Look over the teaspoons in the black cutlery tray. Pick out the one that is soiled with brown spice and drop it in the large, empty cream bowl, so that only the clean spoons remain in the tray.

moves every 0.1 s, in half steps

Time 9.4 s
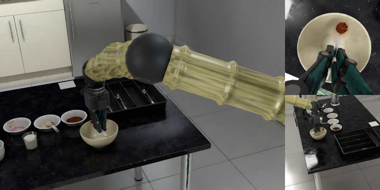C529 R456689533500600499584500554008e506580437

R502530499
R502520499
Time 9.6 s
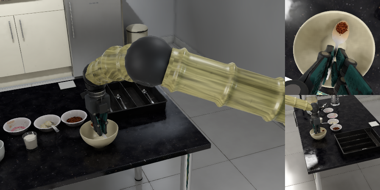C529 R456692533500600500584500554008e505582437

R500510500
R500502500
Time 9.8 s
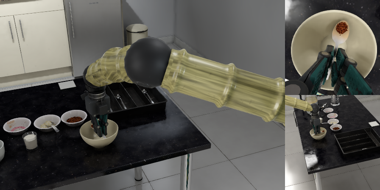C529 R456693533500600500584500554008e505582438

hold
hold
R500500500500500500524
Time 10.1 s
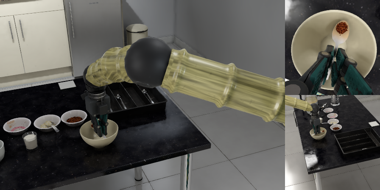C529 R456693533500600500584500554008e505582437

hold
hold
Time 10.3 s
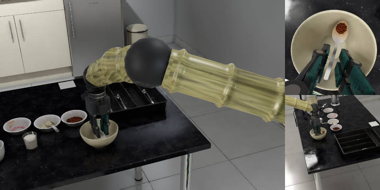C529 R456693533500600500584500554031e505582438

hold
R500494500
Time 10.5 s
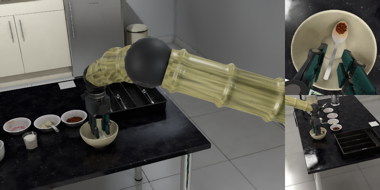C529 R456693533500600500584500554032e505582438

R500476500
R499452498500500500540e508472493
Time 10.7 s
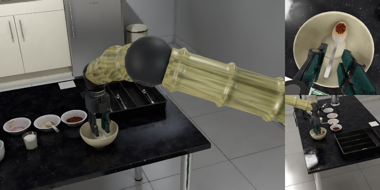C529 R456690534500600500584500554032e505581437

R501430497e514456493
R501418497500500500540e525436504
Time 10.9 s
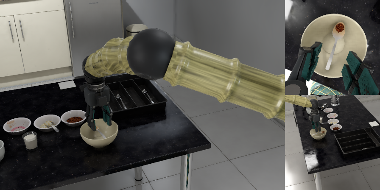C529 R456681533500600500584500554066e507577436

R500416500500500500540e525438506
R500422500500500500538e518456496
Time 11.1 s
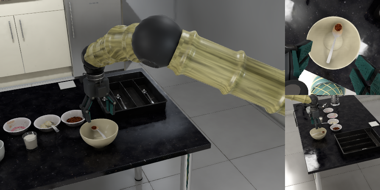C529 R456672534500600500584500554098e510569437

R499444498
R499474498
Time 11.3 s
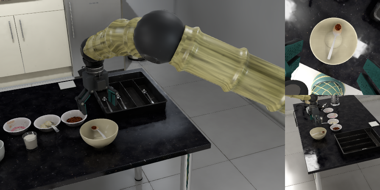C529 R456667533500600500584500554112e511566436

R500496500
hold
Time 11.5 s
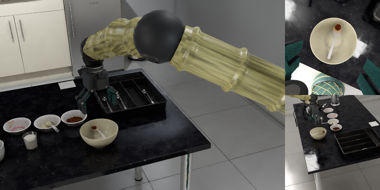C529 R456667533500600500584500554112e511566435

R500500500
hold
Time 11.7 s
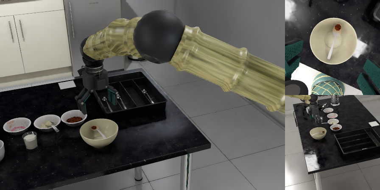C529 R456667533500600500584500554112e511566436

hold
hold
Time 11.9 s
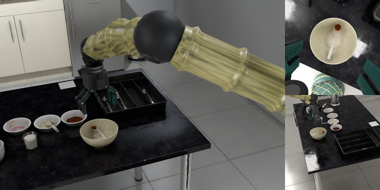C529 R456667533500600500584500554112e511566436

hold
hold
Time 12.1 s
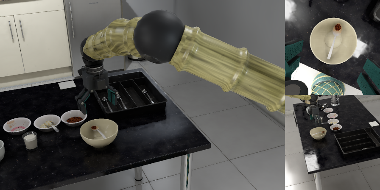C529 R456667533500600500584500554112e511566436

hold
hold
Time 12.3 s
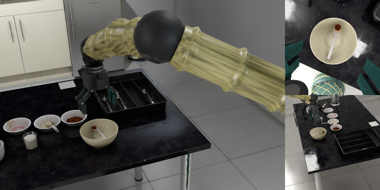C529 R456667533500600500584500554112e511566436

hold
hold
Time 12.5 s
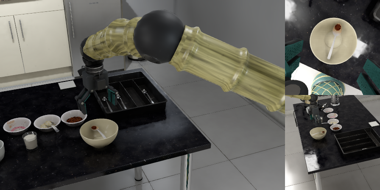C529 R456667533500600500584500554112e511566436

done
